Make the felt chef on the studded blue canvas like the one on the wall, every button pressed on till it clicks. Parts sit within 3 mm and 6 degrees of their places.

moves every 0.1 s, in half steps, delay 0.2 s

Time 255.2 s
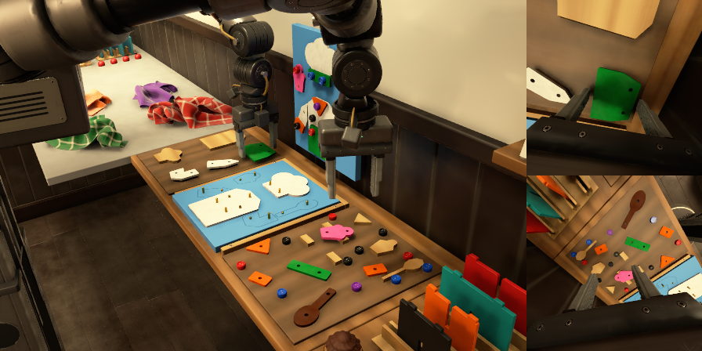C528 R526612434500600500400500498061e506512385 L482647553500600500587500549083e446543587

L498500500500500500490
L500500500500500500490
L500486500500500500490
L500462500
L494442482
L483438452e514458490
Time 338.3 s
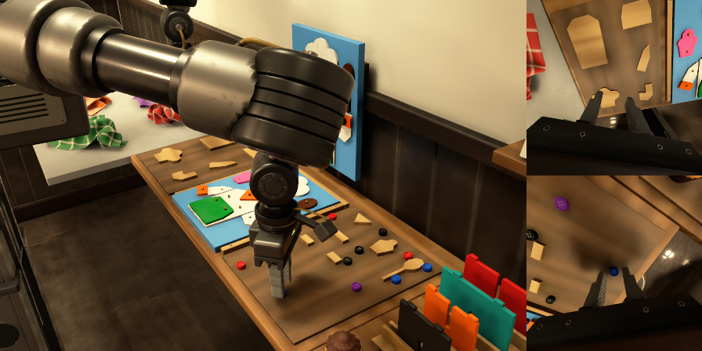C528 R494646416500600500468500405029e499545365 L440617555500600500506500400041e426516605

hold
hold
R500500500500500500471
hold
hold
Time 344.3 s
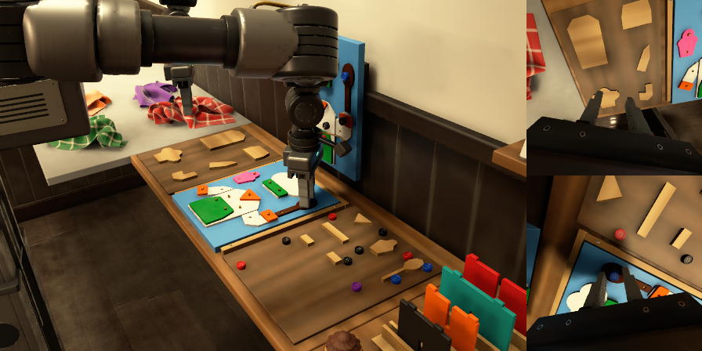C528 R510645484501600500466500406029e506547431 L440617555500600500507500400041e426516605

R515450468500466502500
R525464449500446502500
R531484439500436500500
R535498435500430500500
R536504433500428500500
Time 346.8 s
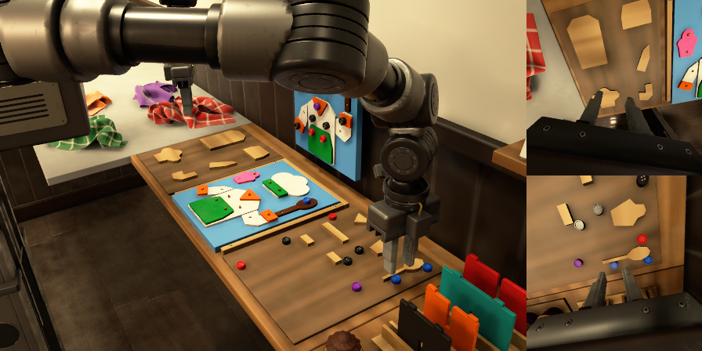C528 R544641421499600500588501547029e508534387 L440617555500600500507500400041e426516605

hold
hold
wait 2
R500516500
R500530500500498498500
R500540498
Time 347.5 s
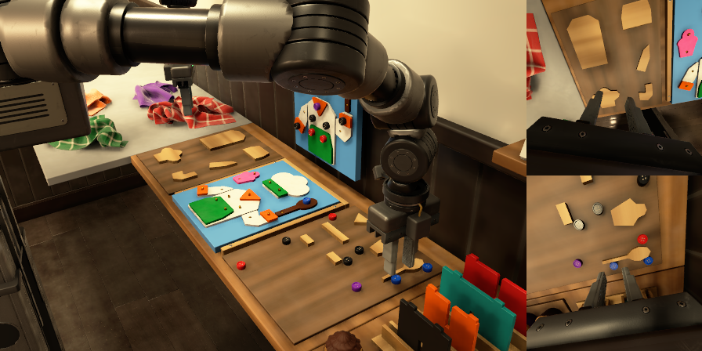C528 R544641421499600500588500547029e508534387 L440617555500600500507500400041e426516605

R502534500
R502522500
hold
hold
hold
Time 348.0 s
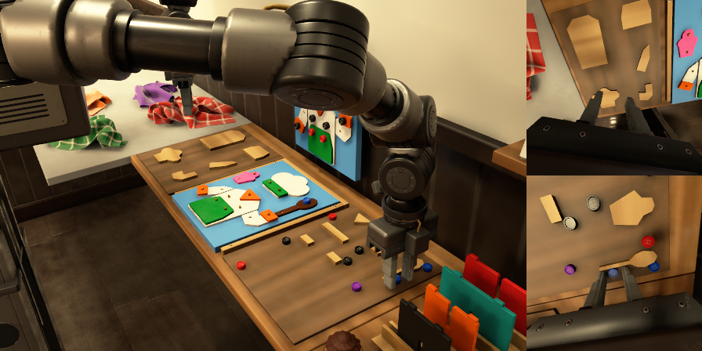C528 R544649421500600500588500547029e508540389 L440617555500600500507500400041e426516605

hold
R500500500500500500471
hold
hold
hold
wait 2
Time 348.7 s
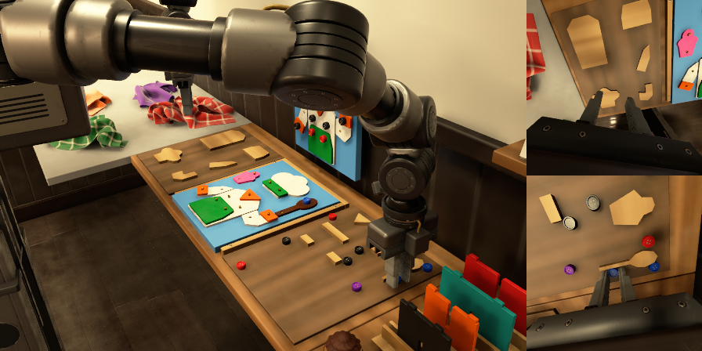C528 R544649421500600500588500547018e508540389 L440617555500600500507500400041e426516605

R500496500
R500478500
R498454502
R488434518
R475430539
R458452567
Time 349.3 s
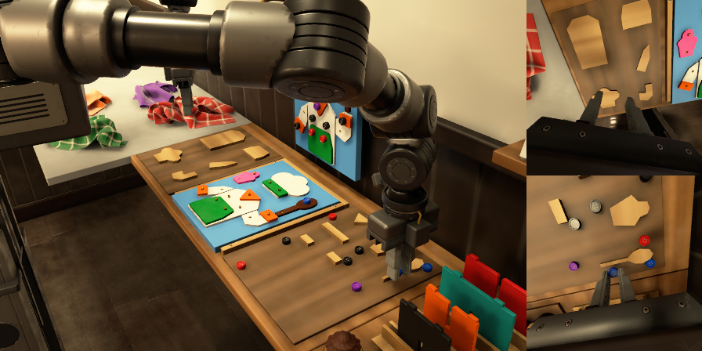C528 R544645421500600500588500547016e508537387 L440617555500600500507500400041e426516605

R444480585
R438498597
R438502599
R436502600
R436502598e508502574
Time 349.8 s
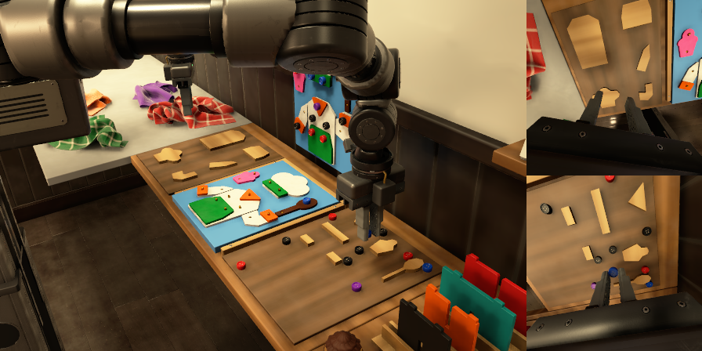C528 R532635439500600500588500547016e509531392 L440617555500600500507500400041e426516605

R438502597
R438500599
R438502597
R436502598
R438502595
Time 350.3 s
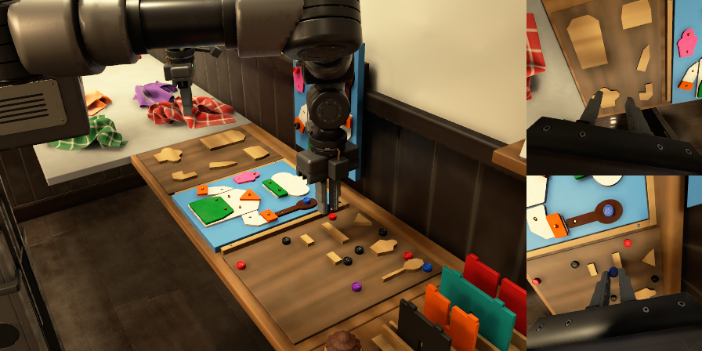C528 R517636463500600500588500547016e510532411 L440617555500600500506500400041e426516605

R438500597
R438500597
R442502591
R454510571
R469518547
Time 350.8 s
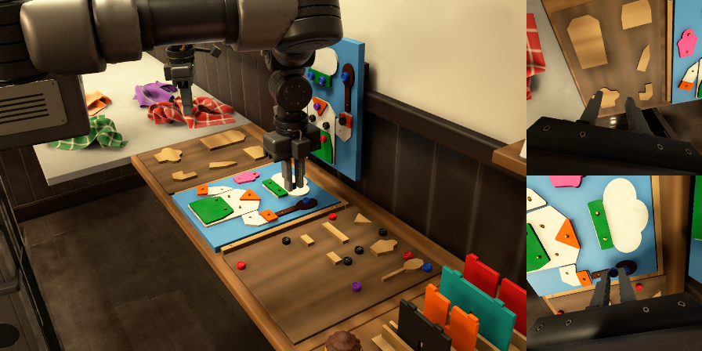C528 R501636487500600500588500547016e507535432 L440617555500600500507500400041e426516605

R485524524
R494526508
R500518500
hold
hold
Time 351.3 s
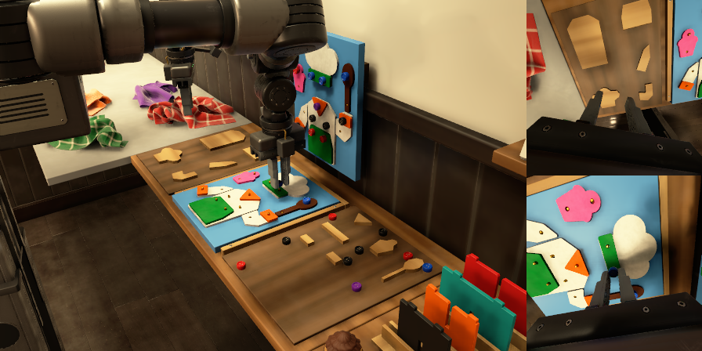C528 R496641495500600500588500547016e503540444 L440617555500600500506500400041e426516605

hold
hold
hold
R500502500
R500504500
R500510500
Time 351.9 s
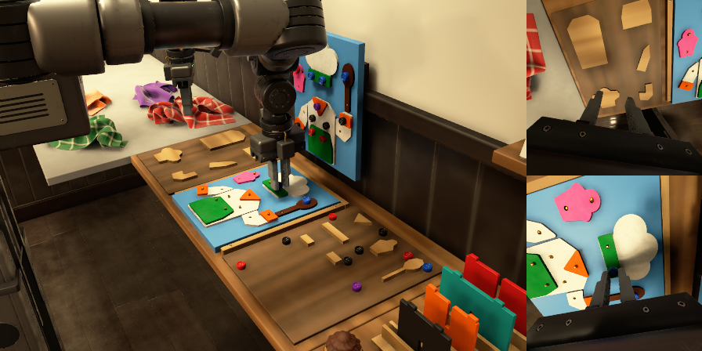C528 R496642495500600500588500547016e502541444 L440617555500600500507500400041e426516605

R500514500
R500512500
hold
hold
hold
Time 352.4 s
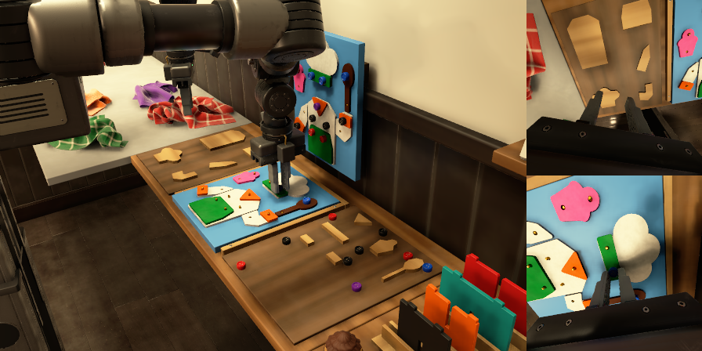C528 R496644495500600500588500547016e502542444 L440617555500600500507500400041e426516605

hold
R500516498
R500526498
R500528498
R500526498
R500514498498500502500
R500504498
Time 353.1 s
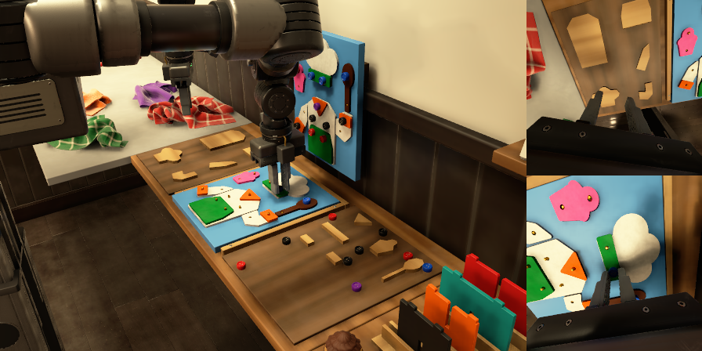C528 R496644495501600501588499547016e502543444 L439617555500600500506500400041e426516605

R500500498
hold
hold
R500500500500500500513
hold
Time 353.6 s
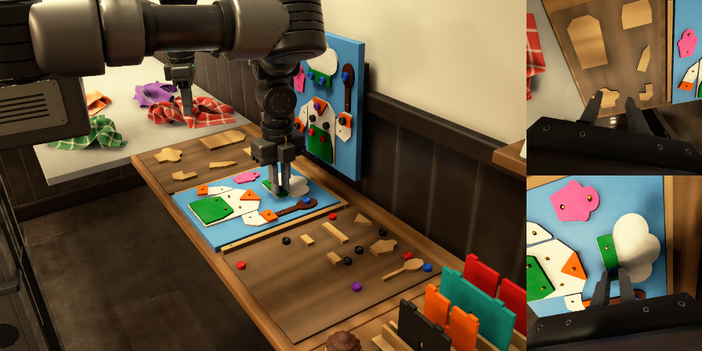C528 R496644495500600500588500547016e502543444 L440617555500600500507500400041e426516605

hold
hold
R500494500
R500474498
R504452494500504500500
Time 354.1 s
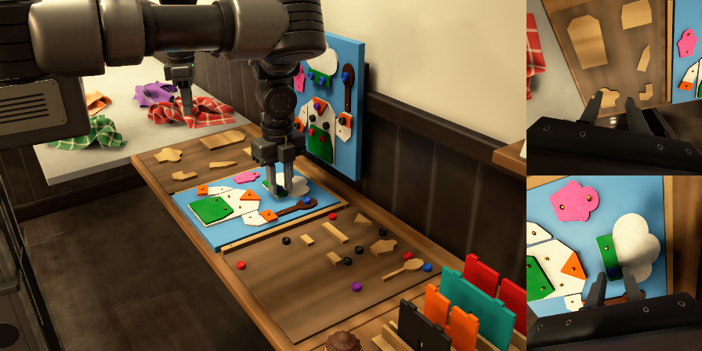C528 R496644495500600500588500547029e502543444 L440617555500600500507500400041e426516605

R517448474500526498500
R531460447498550496500
R544480429498566496500
R548494421500572496500
R548504421500574494500
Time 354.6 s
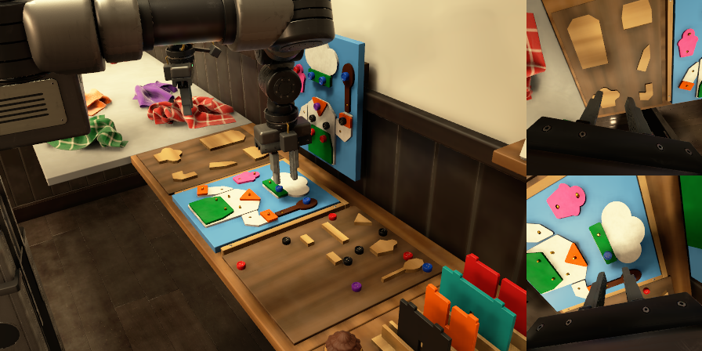C528 R500634489502600499596499527029e505537438 L440617556500600500507500400041e426516605

R548506421500576494500e514504432
R548506423500576494500
R550504423500574494500
R552502427502574494500
R556506425502574492500
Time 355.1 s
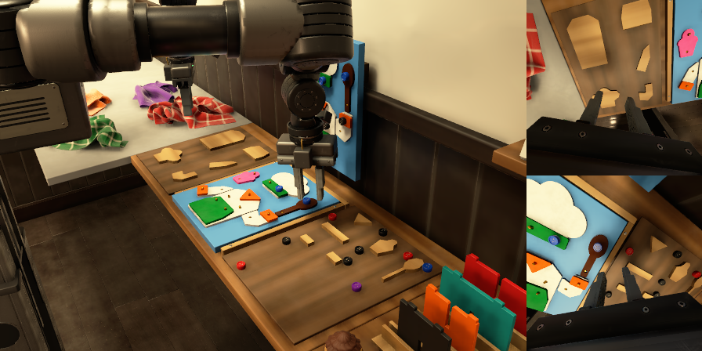C528 R511635472505600498595495471029e509538420 L440617555500600500507500400041e426516605

R562506427502576492500
R566504430504574492500
R573504436504574492500
R575504438504574490500
R577506438504574490500
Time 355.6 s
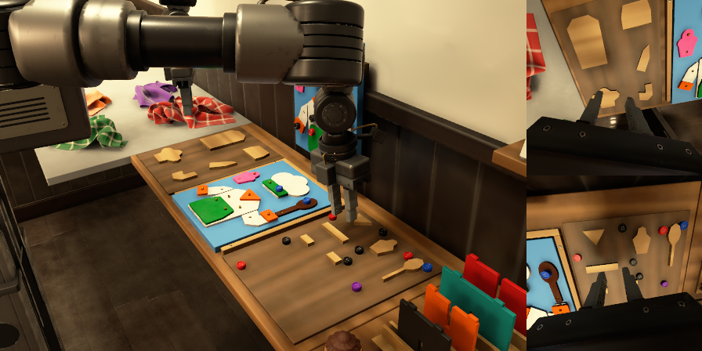C528 R527636453509600495554491416029e510540404 L440617555500600500507500400041e426516605

R579504438506574490500
R581504440508574490500
R581504440508572490500
R579506442506572490500e496508498
R573506446506566490500
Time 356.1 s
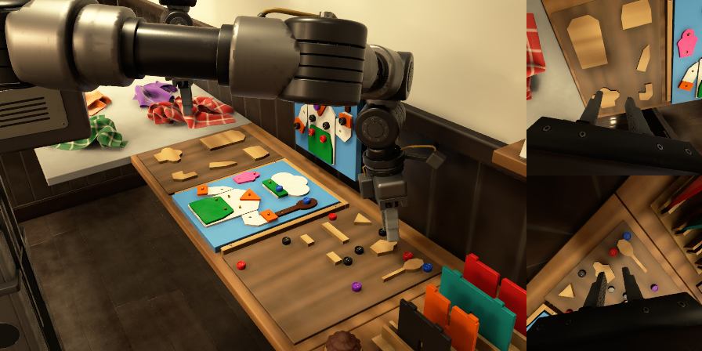C528 R546637438513599493493494400029e509543396 L440617555500600500507500400041e426516605

R553514463504548492500
R529524477504528494500
R512518492502512496500
hold
hold
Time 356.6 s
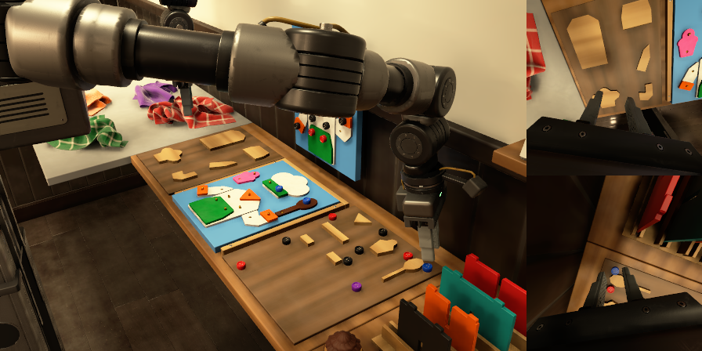C528 R559640428515599492454500411029e508547397 L440617555499600500506500400041e426516605

R500498502
hold
hold
hold
R498514500500506500500
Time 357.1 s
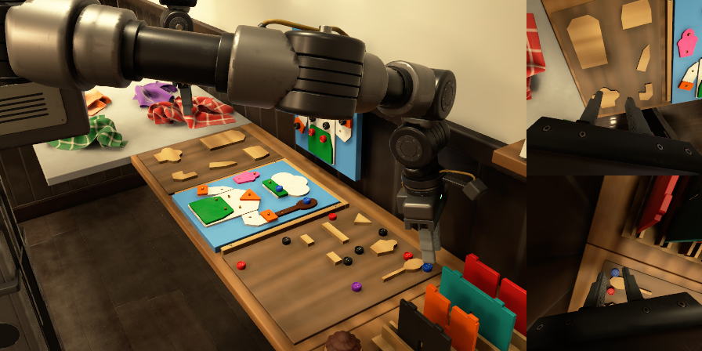C528 R560641428516598492452500412029e508547397 L440617555500600500507500400041e426516605

R498526502500512500500
R496532502500512502500
R498526502500508500500
R498522500
R500516500
R500510500
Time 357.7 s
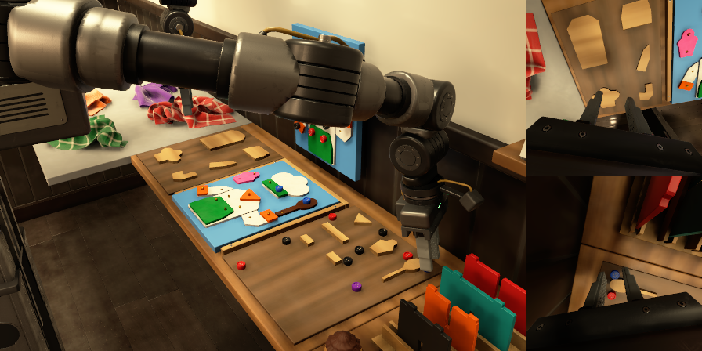C528 R559646428515598491446500416029e508551400 L440617555500600500507500400041e426516605

hold
hold
hold
R500500498500500500471
hold
hold
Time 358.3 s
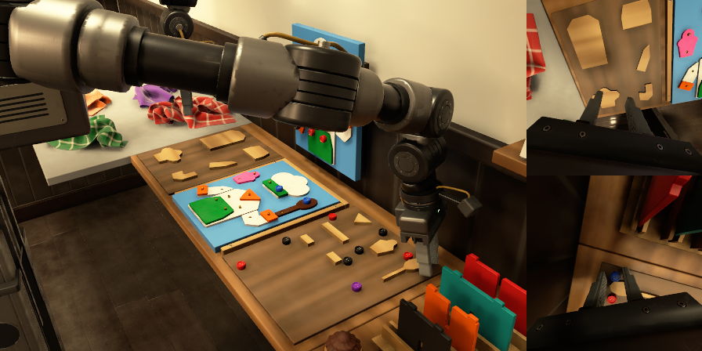C528 R560649428515598490446500416029e508552401 L440617555500600500507500400041e426516605

hold
hold
hold
R500488500
R500464500
R490442510
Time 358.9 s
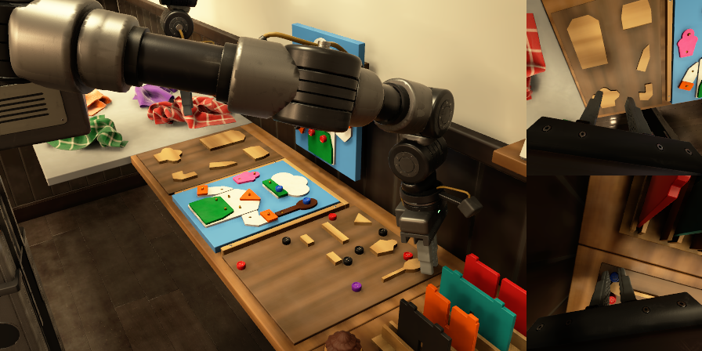C528 R560649428515598490446500416016e508552400 L440617555500600500507500400041e426516605

R475428529
R455440551
R438466571e506478518
R426492586e507484540
R422500590500498502500e507480552
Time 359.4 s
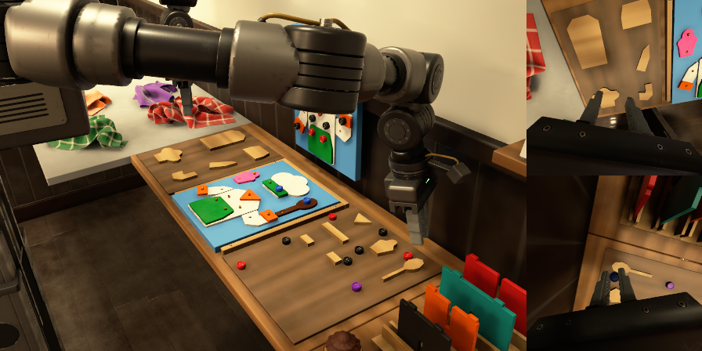C528 R554635435515598491446500416016e509545397 L440617555500600500507500400041e426516605

R422502590e505482560
R422502588e504484568
R420502588e500486572
R420500588e496486578
R422502588500498500500e492486584
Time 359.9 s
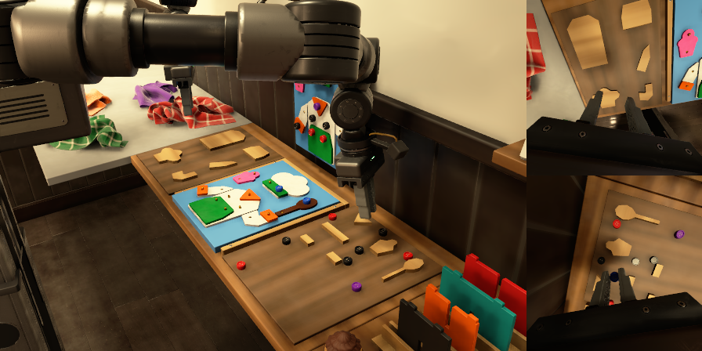C528 R535636456515598491447500415016e510541409 L440617555500600500507500400041e426516605

R422502590e488494588
R422502590e482492594
R422500588e478492593
R422500588e472494595
R420502588e466500595
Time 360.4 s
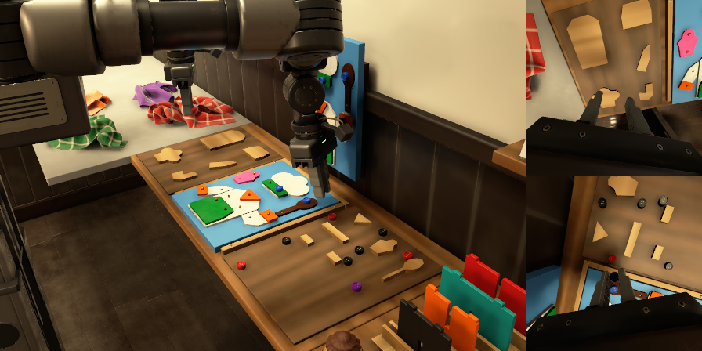C528 R517636476515598491447500415016e507538430 L440617555499600500507500400041e426516605

R422498588500498500500e460494595
R422502588e454496593
R434506576e456502581
R449512557
R471520533
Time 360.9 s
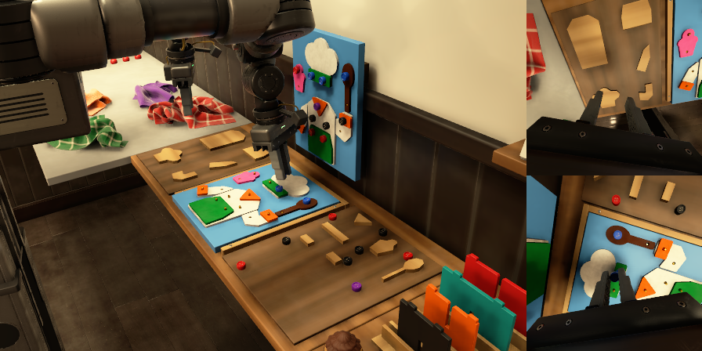C528 R496636499515598491448500415016e498537453 L440617555500600500507500400041e426516605

R486526514
R498524504
hold
hold
hold
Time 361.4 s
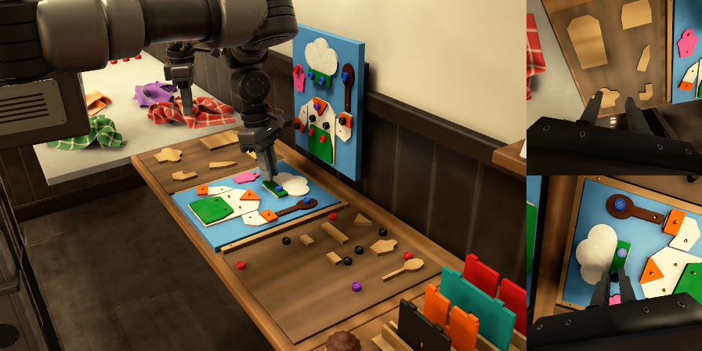C528 R491641505515598491448500415016e492541462 L440617555500600500506500400041e426516605

hold
hold
R500500498
hold
hold
R498502500
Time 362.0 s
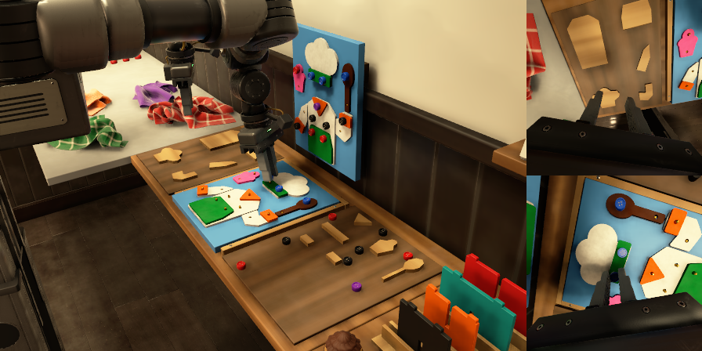C528 R491641505515598491448500415016e492541462 L440617555500600500507500400041e426516605

R498506500500500502500
R500512500
R502514498
R500510498
hold
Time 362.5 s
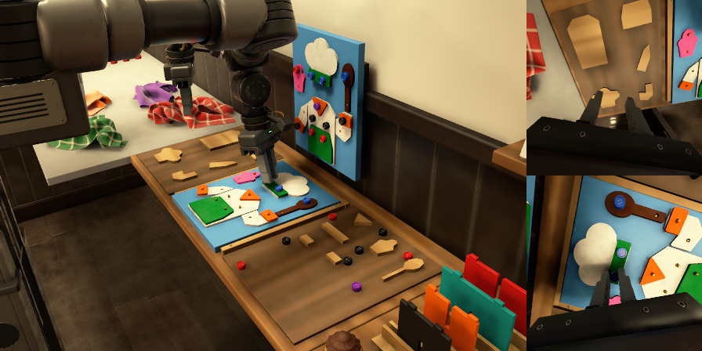C528 R491643505514599491448499415016e492542462 L440617555500600500507500400041e426516605

R500504500
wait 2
R500516500
R502526498
R502528498
R502524498
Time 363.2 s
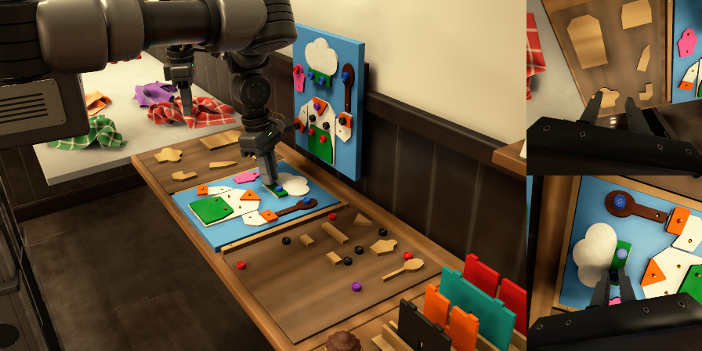C528 R491643505515598491448500415016e492543462 L440617555500600500507500400041e426516605

R500514498
R500504500
R498502500
hold
hold
